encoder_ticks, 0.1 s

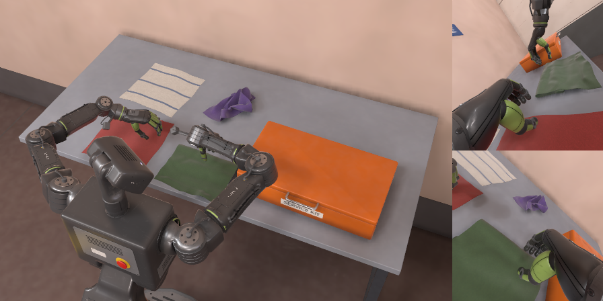R joints 99 20 -104 96 61 -70 83, 540 -18 83, -3 1 -100, 100 4 -2, 38, tips 15 20 124, 21 73 126, 4 74 126, -13 74 122, -27 76 109. L joints 72 57 -79 74 142 -54 -72, 554 238 70, 9 -42 -90, -39 82 -42, 41, tips 15 -19 124, 21 -75 125, 4 -74 125, -12 -75 122, -28 -77 109. Torso joints 338. Base. Camera -629 -660 1562, 61 29 -74, 41 -91 -2
3172,2280,867,3144,2742,1253,2987,38,15,20,124,21,73,126,4,74,126,-13,74,122,-27,76,109,2867,2693,1148,2887,3664,1431,1226,41,15,-19,124,21,-75,125,4,-74,125,-12,-75,122,-28,-77,109,338,0,0,2048

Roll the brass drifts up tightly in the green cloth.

3176,2318,869,3205,2732,1259,2985,38,15,20,124,21,73,126,4,74,126,-13,73,122,-27,76,109,2867,2693,1148,2887,3664,1431,1226,41,15,-19,124,21,-75,125,4,-75,125,-12,-74,122,-28,-77,109,338,0,0,2048
